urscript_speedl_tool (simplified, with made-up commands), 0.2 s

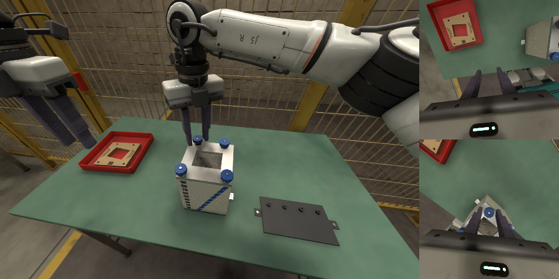R -36 266 314, 0 100 0, 91 0 42, 39. L -300 211 239, 0 100 0, 99 0 -16, 46. Base. Head 1 41. Camera 472, 0 65 76, 100 0 0

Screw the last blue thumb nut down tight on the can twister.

right: speedl(in_tool([-0.002, -0.001, 0.001, 0.01, 0.00, -1.15]), a=5)
right: rq_move(224)
left: speedl(in_tool([0.000, 0.000, 0.000, 0.00, 0.00, 0.00]), a=5)
left: rq_move(164)
set_base([0.000, 0.000, 0.00])
set_head([0.00, 0.00])
